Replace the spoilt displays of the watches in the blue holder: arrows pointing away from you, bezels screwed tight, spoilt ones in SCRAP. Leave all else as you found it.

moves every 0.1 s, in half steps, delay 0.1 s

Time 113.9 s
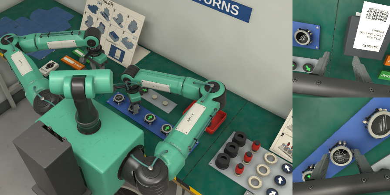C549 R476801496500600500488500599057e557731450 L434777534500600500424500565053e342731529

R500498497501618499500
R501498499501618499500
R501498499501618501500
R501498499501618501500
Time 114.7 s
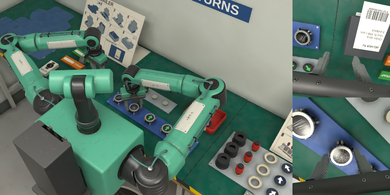C549 R476800496500600500600500505057e556727450 L434777534500600500424500565053e342731529

R500498497501522499460
R500498497501506499460
R500498497500500500490
R500498497500486500490
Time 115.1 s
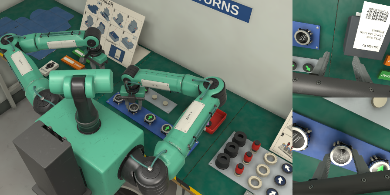C549 R476800496500600500599500489049e556726450 L434777534500600500424500565053e342731529

R500498497500466500490
R500498497500438500500
R500498497500410500500
R500498497500394500500
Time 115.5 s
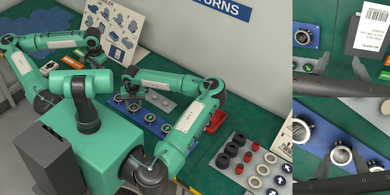C549 R476800496500600500598500521049e556728450 L434777534500600500424500565053e342731529

R500498497500390500500
R501498499500390500500
R501498499500388500500e499504501
R501498499500388500500
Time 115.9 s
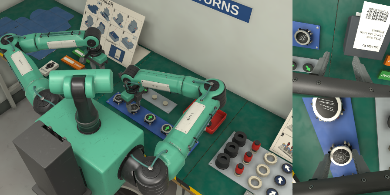C549 R476800496500600500553500585049e556729450 L434777534500600500424500565053e342731529

R500498497500388500500
R500498497499388501500
R500498497499388501500
R500498497500388500500
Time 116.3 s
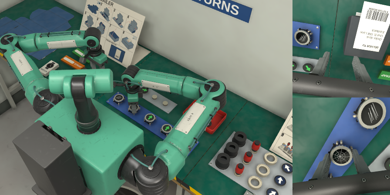C549 R476800496500600500475500597049e557731450 L434777534500600500424500565053e342731529

R500498497500388500500
R500498497500388500500
R501498499500390500500
R501498499500390500500
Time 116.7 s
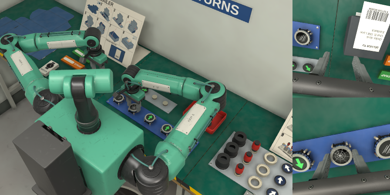C549 R476800496500600500412500548049e557733450 L434777534500600500424500565053e342731529

R500498497500388500500
R500498497500388500500
R500498497500388500500e500498500
R500498497500400500500
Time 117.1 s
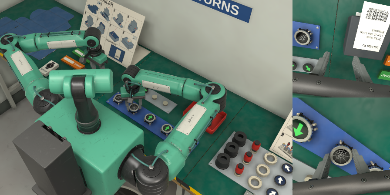C549 R476800496500600500405500470049e557734450 L434777534500600500424500565053e342731529

R500498497500422500500
R500498497500450500500
R501498499500478500500
hold
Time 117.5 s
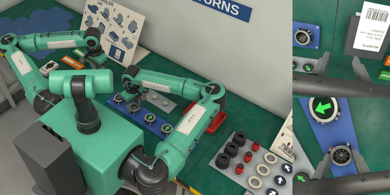C549 R476800496500600500431500428049e557734450 L434777534500600500424500565053e342731529

hold
hold
R500496497
R500492497 L501498496
R500484497 L512498487
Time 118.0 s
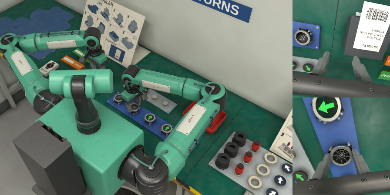C549 R477800496500600500431500428049e557734450 L434777534500600500424500565053e342731529

R501478496 L528498474
R512472487501502499500 L557498452
R525462474500506500500 L579498432e583466546
R548446449500510500500 L591500421
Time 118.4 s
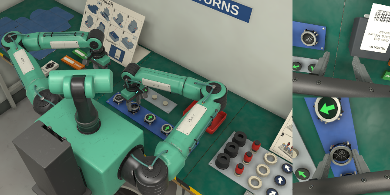C549 R478795494501600500430500429049e560730448 L442777527500600500424500565053e353727536

R569434428500514500500 L591502421
R580430416500514500500 L590508420
R581436415500514500500 L590518420
R580454416499516501500e570476403 L591540421e636490528
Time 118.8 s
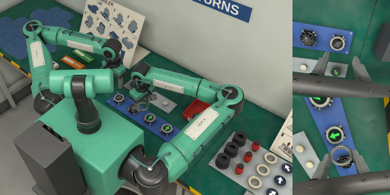C549 R492782480500600501424500436049e575723431 L461778511500600501424499565053e379722544

R580472416497516500500 L587558426e636502519
R580486416499514499500 L566560442
R580492416499514499500 L542550462
R577496416500516500500 L517534483
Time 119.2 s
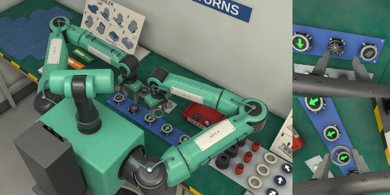C549 R509777463500600501417500444049e588722408 L477790497499600500424499565053e401723547

R574498419499514499500e545512377 L503522494
R556500438499512499500e529506403 L499512499
R537498461497508500500e515504437
R517498483497504500500
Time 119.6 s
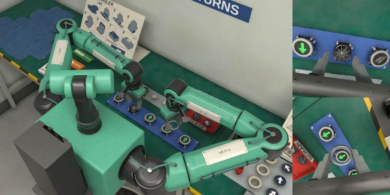C549 R523777448500600501412500452049e595723388 L479794496500600500424500565053e403725547

L499498501
R499500499
hold
hold
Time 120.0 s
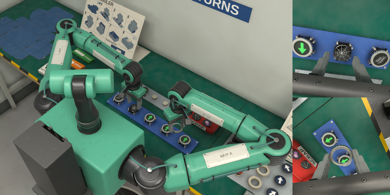C549 R524777447500600500412500453049e595723387 L479794496500600500424500565053e403725547

hold
hold
L497500500
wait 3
L497514500
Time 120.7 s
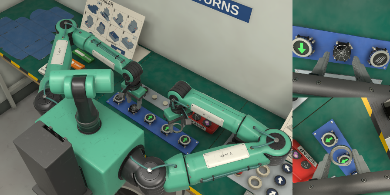C549 R524777447500600500412500453049e595723387 L479794496500600500424500565053e402725547

L494528500
L496526499
L499516499
L499508499
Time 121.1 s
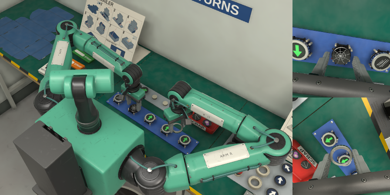C549 R524777447500600500412500453049e595723387 L478799496500600500424500565053e402728547

L499504499
hold
hold
L499498499500500500496
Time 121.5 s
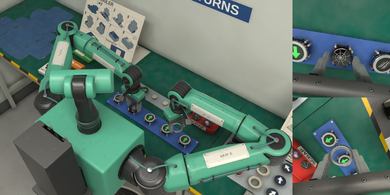C549 R524777447500600500412500453049e595723387 L478800496500600500424500565053e402729547

hold
L499498499500500500496
hold
L499498499500500500496
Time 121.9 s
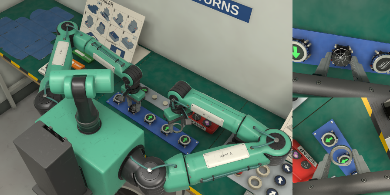C549 R524777447500600500412500453049e595723387 L478800496500600500424500565045e402729547

hold
L500498500501500499496
hold
hold
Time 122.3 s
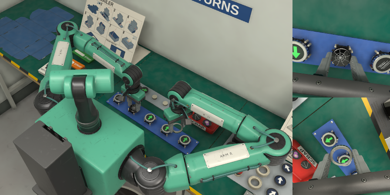C549 R524777447500600500412500453049e595723387 L478800496500600501424500565042e402729547

hold
L499494499
L501486499
L514476497
L534472496
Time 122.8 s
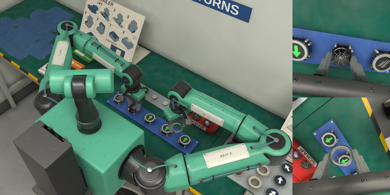C549 R524777447500600500412500453049e595723387 L479798496501600501424500565042e403727547

L571478498500498500500e568484493
L602486497e594488488
L616492497
L617496496
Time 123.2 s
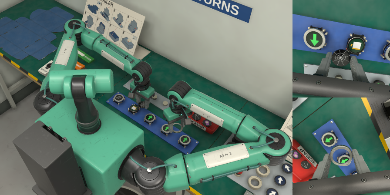C549 R524777447500600499412500453049e595724387 L495794496500600500423500564042e421725545

L616498497
L616498497
L617498499e597504462
L619498497
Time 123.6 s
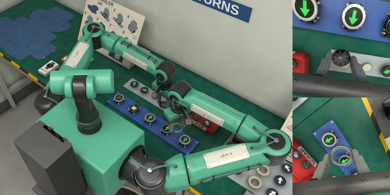C549 R524777447500600500412500453049e595723387 L520794495500600500424500564042e441726538

L619498497
L616500497
L616498497
L612498499e590510431
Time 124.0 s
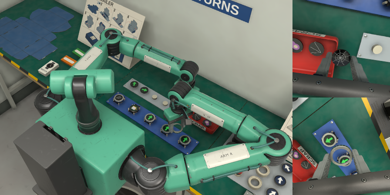C549 R524777447500600500412500453049e595723387 L545794494499600500423500564042e461729526

L585498498e568508443
L552498500
L521498501
L504498501501500499500
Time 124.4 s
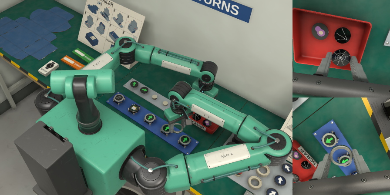C549 R524777447500600500412500453049e595723387 L561794494500600500423500564042e471730518

hold
hold
L497508500
L499518501
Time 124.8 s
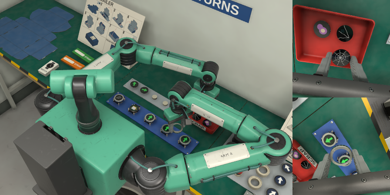C549 R524777447500600500412500453049e595723387 L561794494500600500423500564042e471731518

L497528503
L496532502
L496532502
L497526500
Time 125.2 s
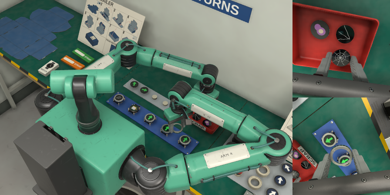C549 R524777447500600500412500453049e595723387 L561800494500600500423500564042e471735518

L497518500
L497512500
L497508500
L497506500500500500511
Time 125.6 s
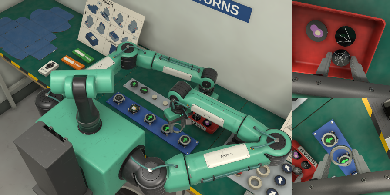C549 R524777447500600500412500453049e595723387 L561805494500600500423500564042e471737518

hold
hold
L499498499
hold
hold
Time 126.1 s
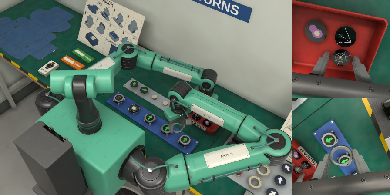C549 R524777447500600500412500453049e595723387 L561805494500600500423500564053e472737517

hold
hold
hold
L496496502
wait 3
L497486500
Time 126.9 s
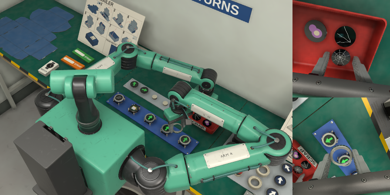C549 R524777447500600500412500453049e595723387 L561805494500600500423500564053e471737518

L497474500
L496462499e497480500
L494460500e497476500
L482464508500508500500e488478510
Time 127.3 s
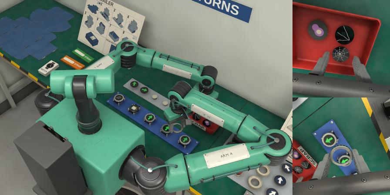C549 R524777447500600500412500453049e595723387 L560799495500600500423500564053e471733518

L462476516500520500500
L427484533500532500500
L396490548500542500500
L380494554499548501500e396492572
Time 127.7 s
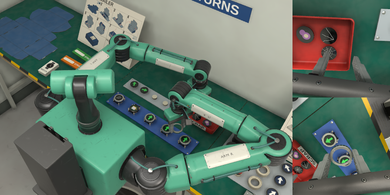C549 R524777447500600500412500453049e595723387 L547795501501600501439500579053e458730529

L377498554499548501500e387496566
L380498554499548501500e388498557
L380500554499548501500e384502550
L378498555499548501500e381502541
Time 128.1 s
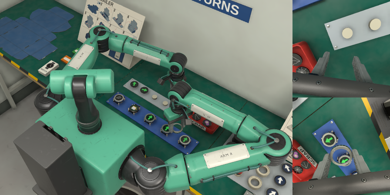C549 R524777447500600500412500453049e595723386 L523795513501600500470500595053e434729541

L378500555499546501500e381504533
L378500555500546503500e378502524
L385500551501546501500
L413498539500538500500
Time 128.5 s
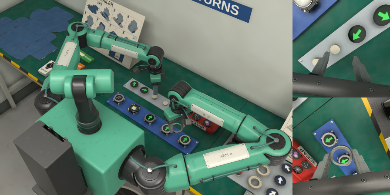C549 R524777447500600500412500453049e595724386 L498795525501600501503499600053e408730547

L445498525499528501500
L473500511500516503500
hold
L499498499
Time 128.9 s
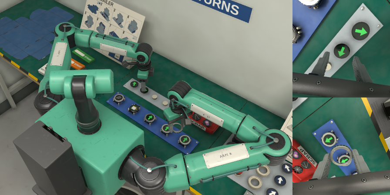C549 R524777447500600500412500453049e595724387 L491795528500600500517500599053e400730548

hold
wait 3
L501500499
hold
hold
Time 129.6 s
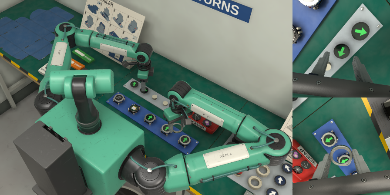C549 R524777447500600500412500453049e595724387 L491795528500600500516500599053e401730548

hold
L497510500
L494522500
L494528500
L497524500
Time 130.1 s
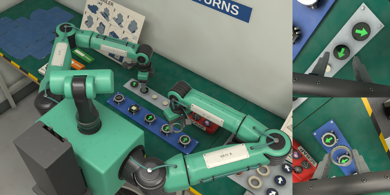C549 R524777447500600500412500453049e595724387 L490799528500600500516500599053e400732548

L497520500
L499514499
L499508499
hold
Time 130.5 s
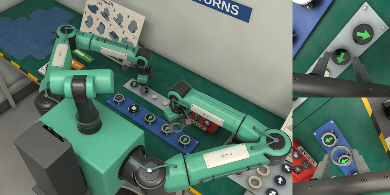C549 R524777447500600500412500453049e595724387 L490803529500600500516500599053e400734548

hold
L499498499500500500496
hold
L499498499500500500496
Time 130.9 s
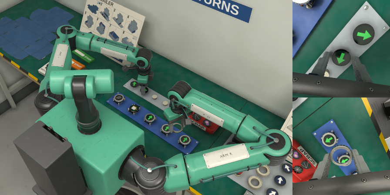C549 R524777447500600500412500453049e595724387 L490803529500600500516500599049e400734548

L499498499500500500496
L499498499500500500496
L500498500500500500496
L500498500500500500496
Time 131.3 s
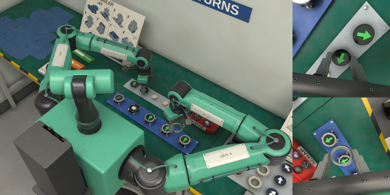C549 R524777447500600500412500453049e595724387 L490803529500600500516500599042e400734548

hold
L499498499500500500496
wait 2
L499492499
L498484496501496499500
L494474483501476499500e501484499
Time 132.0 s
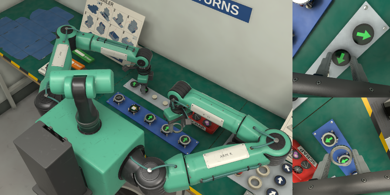C549 R524777447500600500412500453049e595724387 L490802529500600500516500599042e400734548

L488468466500452500500e499480499
L479458438500424500500e493474499
L470452416500402500500e497474497
L467458405500392500500e503474497
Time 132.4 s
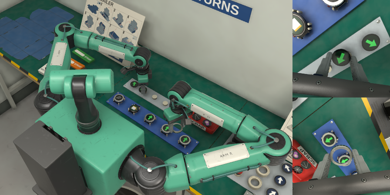C549 R524777447500600499412500453049e595723387 L487795520500600501474499597042e399728547

L468472403499392499500e508476497
L473486421499408499500
L480494448499428501500
L489498473499458501500
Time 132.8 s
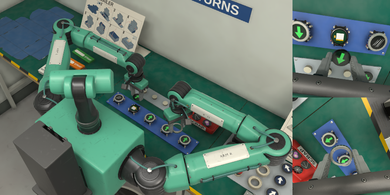C549 R524777447500600500412500453049e595723387 L481790502501600501418500557042e400725547

L495498487500484500500
L498498496
hold
hold
